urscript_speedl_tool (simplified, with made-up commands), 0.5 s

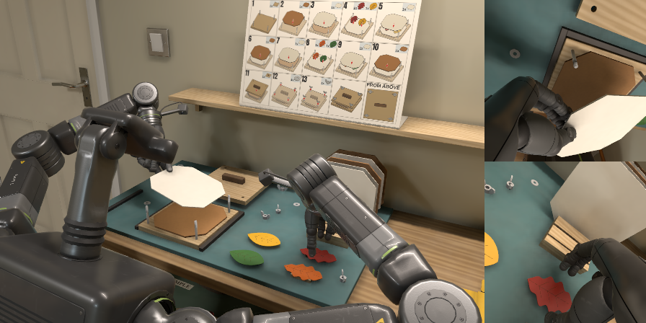R 162 523 799, 0 100 0, 49 0 87, 58, tips 15 10 125, 23 83 125, 7 83 125, -10 40 66, -21 39 60. L -187 441 999, 43 22 -87, 22 -97 -13, 0, tips 15 -42 124, 23 -54 125, 6 -53 125, -10 -43 56, -22 -42 51. Base. Camera 578, 0 39 92, 100 1 0

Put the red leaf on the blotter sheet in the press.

right: speedl(in_tool([0.000, 0.001, 0.002, 0.00, 0.00, 0.00]), a=5)
right: rq_move(101)
right: set_thumb([0.000, 0.000, 0.000])
right: set_index([0.000, 0.000, 0.000])
right: set_middle([0.000, 0.000, 0.000])
right: set_ring([0.000, 0.000, 0.000])
right: set_little([0.000, 0.000, 0.000])
left: speedl(in_tool([0.006, -0.042, 0.000, 0.04, 0.04, 0.05]), a=5)
left: rq_move(255)
left: set_thumb([0.000, 0.000, 0.000])
left: set_index([0.000, 0.000, 0.000])
left: set_middle([0.000, 0.000, 0.000])
left: set_ring([0.000, 0.000, 0.000])
left: set_little([0.000, 0.000, 0.000])
set_base([0.000, 0.000, 0.000])
